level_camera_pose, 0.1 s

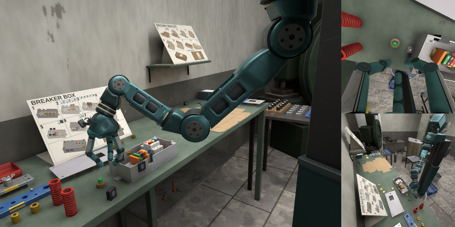R -220 332 668, 1 100 0, 82 -1 57, 34, tips 0 -26 152, 22 13 152, -22 13 152. Base. Camera 433, -1 27 96, 100 6 0
R445583417501600500582499557034t500500500i500500500m500500500 B500500500

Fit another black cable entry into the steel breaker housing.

R446586408500600500579500561034t500501500
